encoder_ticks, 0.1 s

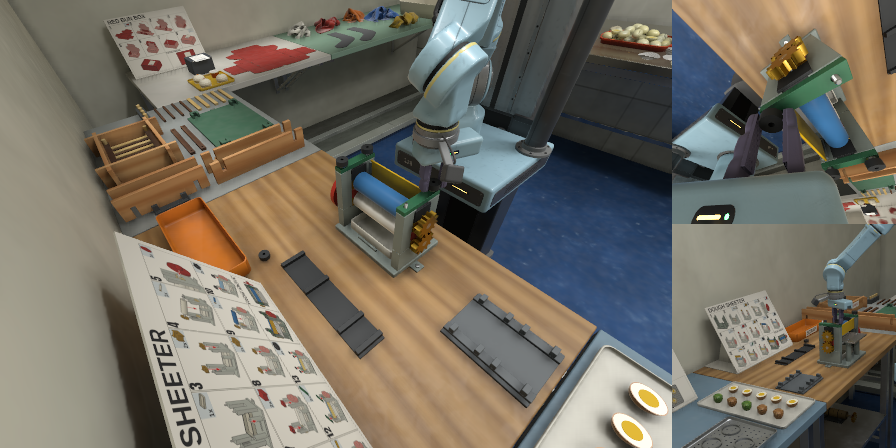R joints -40 20 -15 118 -5 51 119, 431 193 199, -1 1 -100, 92 -39 -1, 25. Torso joints 539. Base. Camera 815 449 539, -41 -59 -70, -78 62 -6
1595,2274,1873,3386,1990,2628,3403,25,539,0,0,2048

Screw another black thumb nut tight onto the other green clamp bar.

1530,2276,1791,3400,2035,2619,3682,0,539,0,0,2048
